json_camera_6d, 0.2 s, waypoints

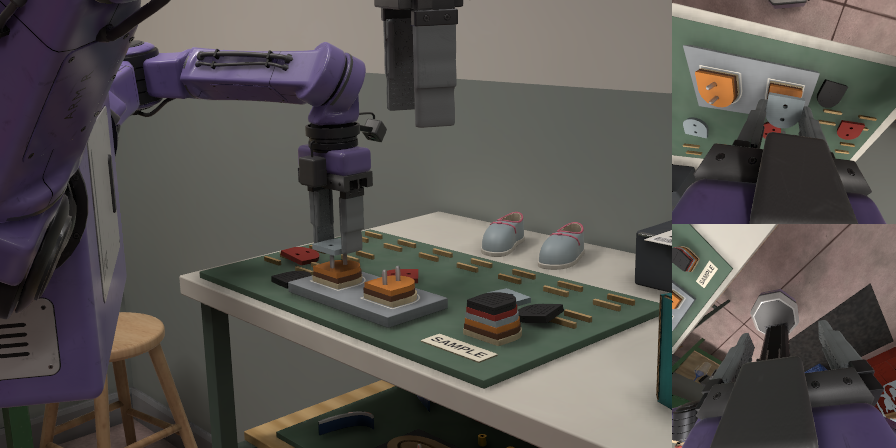R 65 -96 768, 4 97 24, 15 23 -96, 94. L 2 20 1284, 4 97 24, -63 -16 76, 48. Camera 1274, -4 -97 -24
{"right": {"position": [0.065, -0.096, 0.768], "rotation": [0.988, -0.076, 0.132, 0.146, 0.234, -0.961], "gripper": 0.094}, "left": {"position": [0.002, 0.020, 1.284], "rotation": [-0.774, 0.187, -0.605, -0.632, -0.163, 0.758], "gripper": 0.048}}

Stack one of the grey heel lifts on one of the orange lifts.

{"right": {"position": [0.065, -0.096, 0.768], "rotation": [0.988, -0.076, 0.132, 0.146, 0.234, -0.961], "gripper": 0.094}, "left": {"position": [0.002, 0.028, 1.286], "rotation": [-0.774, 0.188, -0.605, -0.631, -0.159, 0.759], "gripper": 0.038}}
